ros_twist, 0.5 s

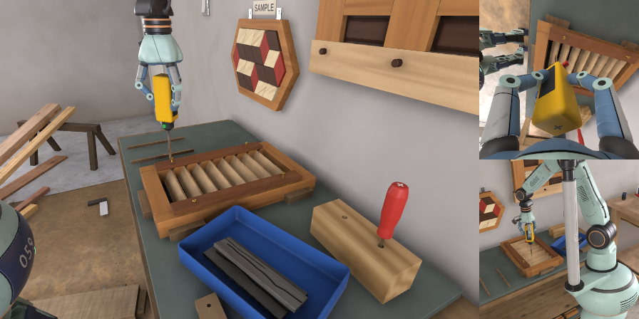R 395 187 1022, -1 0 -100, 96 -27 -1, 38, tips 0 -26 145, 15 14 144, -31 17 146. Base. Camera 268 -468 1207, 39 79 -47, 90 -44 0

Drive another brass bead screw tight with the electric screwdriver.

twist: {linear: {x: 0.000, y: 0.084, z: -0.011}, angular: {x: 0.00, y: 0.00, z: 0.00}}
gripper: {position: 0.023}
thumb: {thumb_x: 0.000, thumb_y: 0.000, thumb_z: 0.000}
index: {index_x: 0.002, index_y: -0.002, index_z: 0.001}
middle: {middle_x: 0.003, middle_y: 0.002, middle_z: -0.003}
cmd_vel: {linear: {x: 0.000, y: 0.000}, angular: {z: 0.000}}
